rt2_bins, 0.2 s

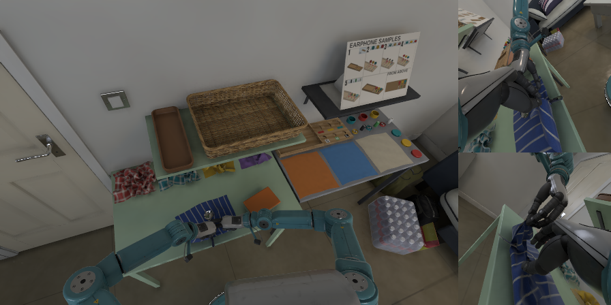R 452 -8 52, 20 45 -87, 30 81 50, 44, tips 15 17 124, 21 76 125, 4 76 125. L 423 52 94, 1 -3 -100, -22 98 -3, 0, tips 14 -43 123, 20 -56 125, 3 -52 124. Base. Camera 156 110 1095, 53 -23 -81, -32 -95 6

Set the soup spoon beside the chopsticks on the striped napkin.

0 144 127 129 109 136 129 126 128 127 128 128 129 128 128 129 128 128 128 128 128 128 128 255 128 128 128 128 128 128 128 128 128 128 128 128
